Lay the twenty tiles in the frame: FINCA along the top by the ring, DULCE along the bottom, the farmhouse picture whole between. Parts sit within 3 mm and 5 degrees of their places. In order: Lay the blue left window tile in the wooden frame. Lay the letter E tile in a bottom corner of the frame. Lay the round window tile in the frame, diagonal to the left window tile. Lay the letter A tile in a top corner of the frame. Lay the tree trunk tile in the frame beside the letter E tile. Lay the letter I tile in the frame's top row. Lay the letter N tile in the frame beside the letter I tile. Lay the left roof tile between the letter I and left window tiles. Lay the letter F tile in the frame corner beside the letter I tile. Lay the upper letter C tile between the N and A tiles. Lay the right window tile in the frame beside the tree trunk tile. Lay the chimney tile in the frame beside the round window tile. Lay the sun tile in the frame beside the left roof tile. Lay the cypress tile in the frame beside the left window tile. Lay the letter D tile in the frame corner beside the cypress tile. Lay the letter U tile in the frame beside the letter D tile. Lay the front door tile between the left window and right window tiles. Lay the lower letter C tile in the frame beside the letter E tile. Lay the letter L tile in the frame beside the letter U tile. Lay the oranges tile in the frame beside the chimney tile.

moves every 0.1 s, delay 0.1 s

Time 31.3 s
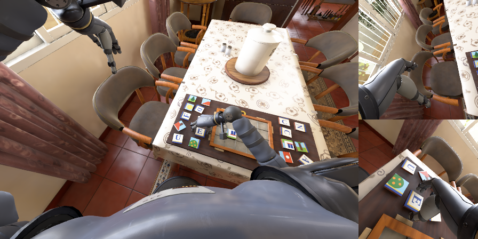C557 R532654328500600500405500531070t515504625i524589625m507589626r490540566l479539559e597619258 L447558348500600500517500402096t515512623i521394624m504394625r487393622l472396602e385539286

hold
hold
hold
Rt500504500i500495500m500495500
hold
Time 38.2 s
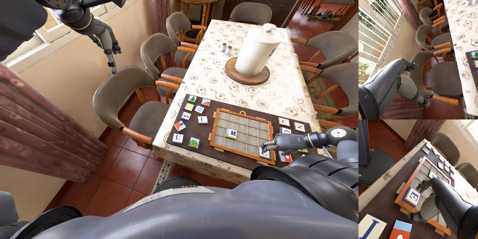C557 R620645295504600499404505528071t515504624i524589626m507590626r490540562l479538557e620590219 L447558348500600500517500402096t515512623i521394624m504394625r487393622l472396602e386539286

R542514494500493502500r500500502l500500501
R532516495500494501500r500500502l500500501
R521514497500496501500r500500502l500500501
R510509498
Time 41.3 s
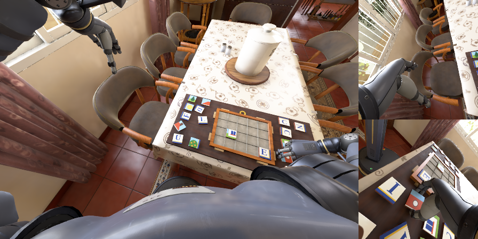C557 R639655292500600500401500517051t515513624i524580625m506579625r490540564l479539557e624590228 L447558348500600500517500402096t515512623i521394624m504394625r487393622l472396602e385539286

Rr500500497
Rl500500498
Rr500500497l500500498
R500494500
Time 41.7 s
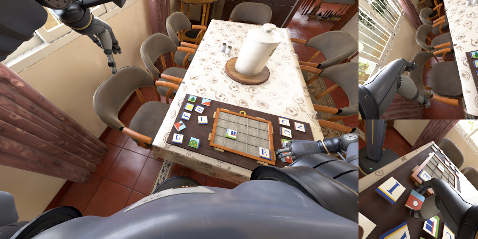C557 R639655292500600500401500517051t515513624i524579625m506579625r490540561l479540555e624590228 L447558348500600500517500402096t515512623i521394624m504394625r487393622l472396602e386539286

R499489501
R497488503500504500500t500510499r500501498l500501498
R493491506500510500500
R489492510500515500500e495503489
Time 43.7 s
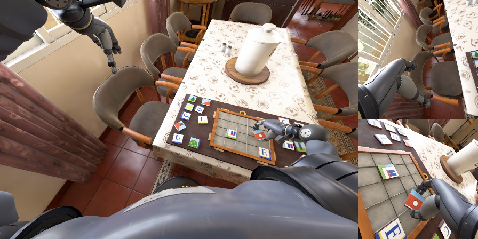C557 R608645321500600500477500597051t515513624i524579625m506579625r490542556l478542551e610603219 L447558348500600500517500402096t515512623i521394624m504394625r487393622l472396602e385539286

R481503517500519500500
R481503517500519500500
R482504516501520500500e473526517
R483505515501520500500e470526518
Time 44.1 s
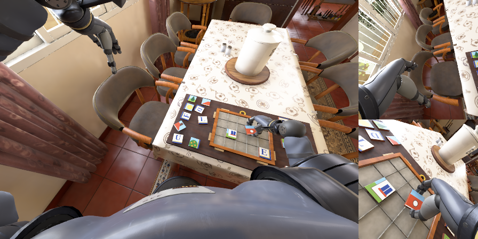C557 R600647328500600500505500600051t515513624i524579625m506579625r490542556l478542551e603612225 L447558348500600500517500402096t515512623i521394624m504394625r487393622l472396602e385539286

R485504513500519500500e471522518
R489504510500515500500
R493504507500510499500
R497504503500505499500
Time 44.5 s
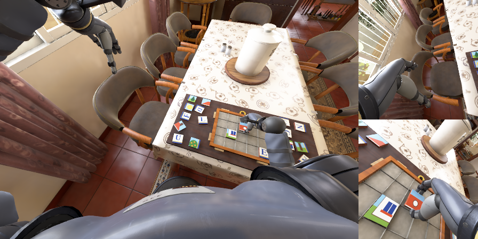C557 R595649333500600500530500595051t515513624i524579625m506579625r490542556l478542551e591621232 L447558348500600500517500402096t515512623i521394624m504394625r487393622l472396602e386539286

R499503500
hold
hold
R500500500
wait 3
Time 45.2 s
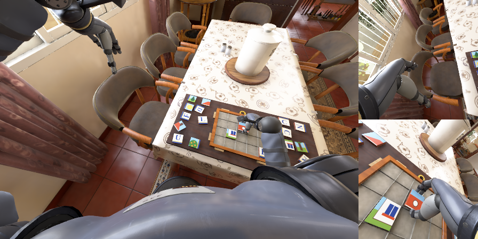C557 R594650334500600500532500595051t515513624i524579625m506579625r490542556l478542551e589623233 L447558348500600500517500402096t515512623i521394624m504394625r487393622l472396602e386539286

R501503500
R501506501
R501507501
R500505501
hold
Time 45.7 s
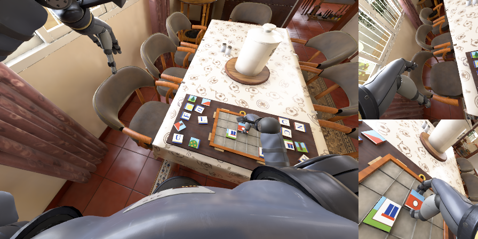C557 R594652334500600500532500595051t515513624i524579625m506579625r490542556l478542551e589623233 L447558348500600500517500402096t515512623i521394624m504394625r487393622l472396602e386539286

hold
hold
R500501499t500505500i500498500m500497500
Rt500501500i500499500m500499500
R500501500t500498500i500502500m500502500
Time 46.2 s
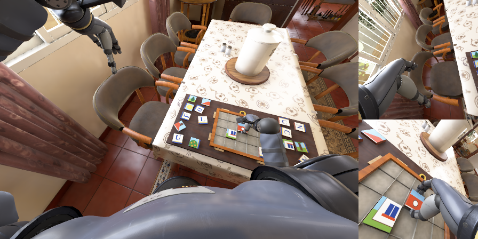C557 R594653334500600500532500595052t515513624i524579625m506579625r490542556l478542551e588623233 L447558348500600500517500402096t515512623i521394624m504394625r487393622l472396602e386539286

R500500500t500497500i500503500m500503500
R500498500t500496500i500504500m500504500
R500496500t500493500i500508500m500508500r500499502l500499501
R500492500r500497503l500500503
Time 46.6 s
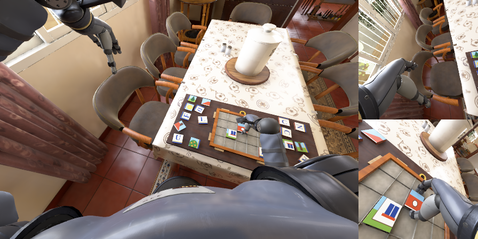C557 R594653334500600500532500595059t515509625i524583625m506583625r490542556l478542551e588623233 L447558348500600500517500402096t515512623i521394624m504394625r487393622l472396602e386539286

R501488499i500505500r500499506l500499504
R507487495500502500500r500499504
R516489490500505500500m500501500r500500503l501498505
R526491482500508500500r500500502l501498503
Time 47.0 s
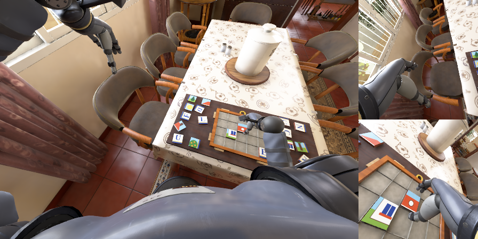C557 R596648333500600500534500594070t515504624i524589625m506589625r490540562l478541555e590622233 L447558348500600500517500402096t515512623i521394624m504394625r487393622l472396602e386539286

R534491476500510500500r500500502l501499503
R539492472500511500500r500500502
R542494470500511500500r500500502l500500502
R543496470500511500500r500500502l500500501
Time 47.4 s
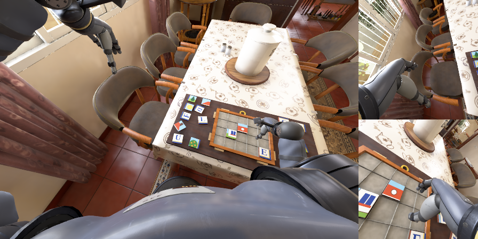C557 R611645322500600501548499588070t515504624i524589625m506589625r490540564l479539559e591620225 L447558348500600500517500402096t515512623i521394624m504394625r487393622l472396602e386539286

R543498469499511500500
R543500469499511500500
R544502470500511500500
R544504470500511500500
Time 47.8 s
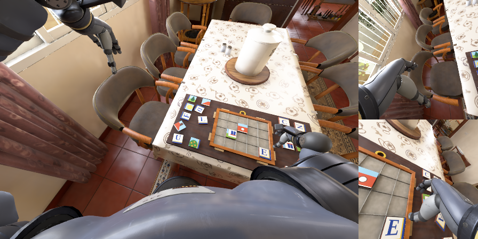C557 R627644311500600500560500580070t515504624i524589625m506589625r490540566l479539560e591616217 L447558348500600500517500402096t515512623i521394624m504394625r487393622l472396602e386539286

R544506469500510500500
R543508470500510499500
R543509470499511499500
R540510472499511500500
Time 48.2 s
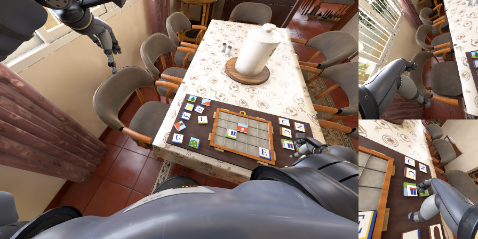C557 R648647296500600500573500569070t515504624i524589625m506589625r490540566l479539560e591613211 L447558348500600500517500402096t515512623i521394624m504394625r487393622l472396602e385539286

R535511475500511500500
R525510482500509499500
R516507489500506499500
R508504495
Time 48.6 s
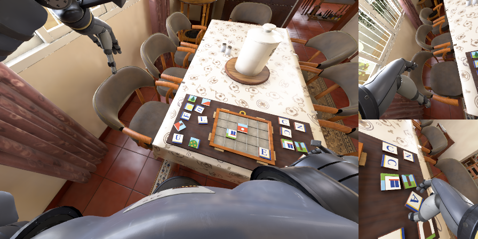C557 R661651287499600500581500559070t515504624i524589625m506589625r490540566l479539560e592613211 L447558348500600500517500402096t515512623i521394624m504394625r487393622l472396602e385539286

R502502498
hold
hold
R500500500
hold
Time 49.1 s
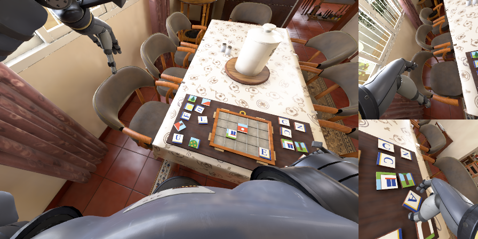C557 R663652286500600500582500557070t515504624i524589625m506589625r490540566l479539560e592613211 L447558348500600500517500402096t515512623i521394624m504394625r487393622l472396602e386539286

R500501500t500504500i500496500m500496500
R500504501t500505500i500495500m500495500
R499507501i500495500m500495500
R499508500t500504500i500495500m500495500
R500508500t500504500i500495500m500495500
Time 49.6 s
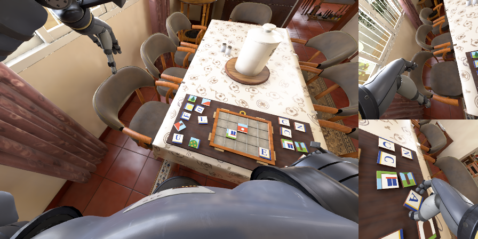C557 R663653286500600500582500557062t515508624i524584625m506585625r490540566l479539560e591613211 L447558348500600500517500402096t515512623i521394624m504394625r487393622l472396602e386539286

Rt500504500i500495500m500495500
Rt500504500i500495500m500495500
Rt500504500i500495500m500495500
Rt500501500i500499500m500499500
Rt500506500i500499500m500498499r500501499l500500499
